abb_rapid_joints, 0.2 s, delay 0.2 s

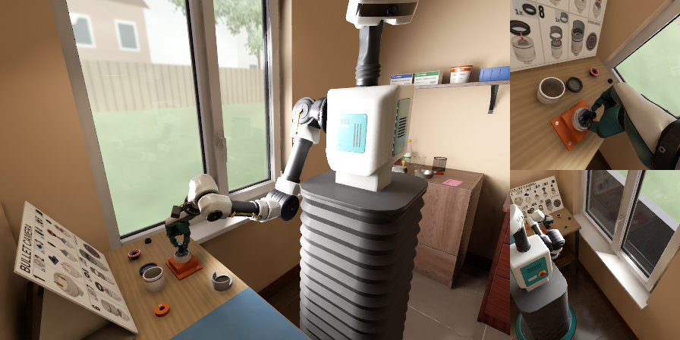R joints 18 5 96 -29 -96 57, 473 -352 83, -1 0 -100, 41 -91 0, 10, tips 15 30 124, 16 64 125, 7 45 63, -10 42 56, -22 42 51. Torso joints 389. Base. Camera 742 326 520, -64 -72 -28, -74 68 -5
MoveAbsJ [17.9,4.8,96.4,-29.0,-95.7,57.4], vmax, fine, tool0;
g_MoveTo 9.7;
Set_thumb [14.9,29.6,124.5];
Set_index [15.9,63.8,125.2];
Set_middle [6.7,44.8,62.7];
Set_ring [-10.4,42.2,55.7];
Set_little [-22.1,42.1,50.5];
Set_torso [389.2];
Set_base [0.0,0.0,0.0];

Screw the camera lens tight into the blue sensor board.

MoveAbsJ [8.3,20.9,109.8,8.4,-81.5,21.3], vmax, fine, tool0;
g_MoveTo 10.0;
Set_thumb [14.9,29.4,124.5];
Set_index [14.9,65.0,125.2];
Set_middle [6.7,43.4,67.9];
Set_ring [-10.4,40.2,61.7];
Set_little [-22.2,39.9,54.8];
Set_base [-0.1,-0.1,0.0];
